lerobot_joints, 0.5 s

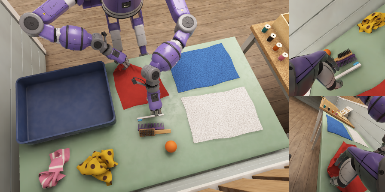R joints 118 64 -126 140 37 -35 38, 330 -108 31, 0 0 -100, 51 86 0, 39, tips 15 20 125, 20 74 126, 3 73 126, -13 71 122. L joints 106 11 -90 67 46 -65 66, 662 -12 69, 0 0 -100, -100 1 0, 29, tips 15 -25 124, 21 -69 125, 4 -69 125, -12 -69 121. Torso joints 404. Base. Camera 955 -135 1040, -36 10 -93, 25 97 1
{"right_j1.pos": 117.9, "right_j2.pos": 63.7, "right_j3.pos": -126.1, "right_j4.pos": 139.9, "right_j5.pos": 36.8, "right_j6.pos": -35.0, "right_j7.pos": 38.4, "right_grip.pos": 40, "right_thumb_x.pos": 15.2, "right_thumb_y.pos": 19.6, "right_thumb_z.pos": 124.6, "right_index_x.pos": 20.5, "right_index_y.pos": 73.5, "right_index_z.pos": 126.2, "right_middle_x.pos": 3.4, "right_middle_y.pos": 72.9, "right_middle_z.pos": 125.6, "right_ring_x.pos": -13.0, "right_ring_y.pos": 70.6, "right_ring_z.pos": 122.2, "left_j1.pos": 106.3, "left_j2.pos": 11.5, "left_j3.pos": -89.8, "left_j4.pos": 67.3, "left_j5.pos": 46.4, "left_j6.pos": -64.8, "left_j7.pos": 65.5, "left_grip.pos": 30, "left_thumb_x.pos": 14.5, "left_thumb_y.pos": -24.8, "left_thumb_z.pos": 124.1, "left_index_x.pos": 20.9, "left_index_y.pos": -68.8, "left_index_z.pos": 125.2, "left_middle_x.pos": 4.2, "left_middle_y.pos": -68.7, "left_middle_z.pos": 125.2, "left_ring_x.pos": -12.5, "left_ring_y.pos": -69.1, "left_ring_z.pos": 121.5, "t1.pos": 404.3, "forward.pos": 0.0, "left.pos": 0.0, "turn_left.pos": 0.0}

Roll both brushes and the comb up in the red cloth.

{"right_j1.pos": 116.5, "right_j2.pos": 63.4, "right_j3.pos": -125.8, "right_j4.pos": 139.3, "right_j5.pos": 35.3, "right_j6.pos": -34.7, "right_j7.pos": 39.0, "right_grip.pos": 42, "right_thumb_x.pos": 15.4, "right_thumb_y.pos": 19.0, "right_thumb_z.pos": 124.2, "right_index_x.pos": 21.1, "right_index_y.pos": 73.7, "right_index_z.pos": 125.5, "right_middle_x.pos": 4.2, "right_middle_y.pos": 74.6, "right_middle_z.pos": 125.2, "right_ring_x.pos": -12.6, "right_ring_y.pos": 75.0, "right_ring_z.pos": 121.7, "left_j1.pos": 106.9, "left_j2.pos": 14.0, "left_j3.pos": -89.4, "left_j4.pos": 71.1, "left_j5.pos": 46.7, "left_j6.pos": -66.2, "left_j7.pos": 65.8, "left_grip.pos": 31, "left_thumb_x.pos": 14.8, "left_thumb_y.pos": -24.6, "left_thumb_z.pos": 124.5, "left_index_x.pos": 20.8, "left_index_y.pos": -68.8, "left_index_z.pos": 125.7, "left_middle_x.pos": 3.8, "left_middle_y.pos": -68.7, "left_middle_z.pos": 125.2, "left_ring_x.pos": -12.5, "left_ring_y.pos": -69.0, "left_ring_z.pos": 121.5, "t1.pos": 404.3, "forward.pos": 0.2, "left.pos": 0.0, "turn_left.pos": 0.0}
